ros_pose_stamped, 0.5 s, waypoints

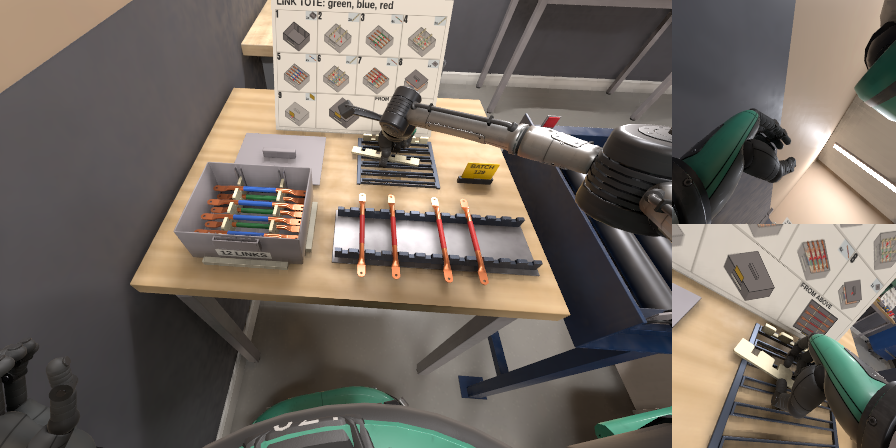R 645 -235 2, 1 0 -100, 90 -43 1, 10, tips 18 29 107, 18 63 108, 7 45 64, -10 41 58, -21 41 52. L 205 245 193, 65 -45 61, -16 -87 -46, 21, tips 15 -29 124, 21 -64 126, 4 -65 125, -12 -65 122, -28 -67 110. Base. Head -10 49. Camera 113 -13 482, 58 -11 -81, -17 -99 1
right_pose: {position: {x: 0.6453, y: -0.2350, z: 0.0020}, orientation: {x: 0.844, y: 0.536, z: 0.002, w: 0.002}}
right_gripper: {position: 0.0102}
right_thumb: {thumb_x: 0.0176, thumb_y: 0.0288, thumb_z: 0.1067}
right_index: {index_x: 0.0178, index_y: 0.0635, index_z: 0.1081}
right_middle: {middle_x: 0.0067, middle_y: 0.0446, middle_z: 0.0641}
right_ring: {ring_x: -0.0100, ring_y: 0.0413, ring_z: 0.0576}
right_little: {little_x: -0.0213, little_y: 0.0409, little_z: 0.0523}
left_pose: {position: {x: 0.2046, y: 0.2448, z: 0.1928}, orientation: {x: -0.358, y: 0.254, z: -0.898, w: 0.010}}
left_gripper: {position: 0.0208}
left_thumb: {thumb_x: 0.0151, thumb_y: -0.0289, thumb_z: 0.1243}
left_index: {index_x: 0.0210, index_y: -0.0645, index_z: 0.1256}
left_middle: {middle_x: 0.0041, middle_y: -0.0650, middle_z: 0.1254}
left_ring: {ring_x: -0.0124, ring_y: -0.0653, ring_z: 0.1217}
left_little: {little_x: -0.0278, little_y: -0.0674, little_z: 0.1096}
base: {forward: 0.0000, left: 0.0000, turn_left: 0.000}
head: {pan: -0.168, tilt: 0.850}

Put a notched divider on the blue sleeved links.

right_pose: {position: {x: 0.6460, y: -0.2354, z: 0.0132}, orientation: {x: 0.844, y: 0.536, z: 0.002, w: 0.002}}
right_gripper: {position: 0.0000}
right_thumb: {thumb_x: 0.0176, thumb_y: 0.0308, thumb_z: 0.1057}
right_index: {index_x: 0.0188, index_y: 0.0585, index_z: 0.1061}
right_middle: {middle_x: 0.0067, middle_y: 0.0446, middle_z: 0.0640}
right_ring: {ring_x: -0.0100, ring_y: 0.0423, ring_z: 0.0576}
right_little: {little_x: -0.0209, little_y: 0.0409, little_z: 0.0523}
left_pose: {position: {x: 0.2050, y: 0.2448, z: 0.1927}, orientation: {x: -0.358, y: 0.254, z: -0.898, w: 0.010}}
left_thumb: {thumb_x: 0.0152, thumb_y: -0.0290, thumb_z: 0.1244}
left_little: {little_x: -0.0278, little_y: -0.0673, little_z: 0.1096}
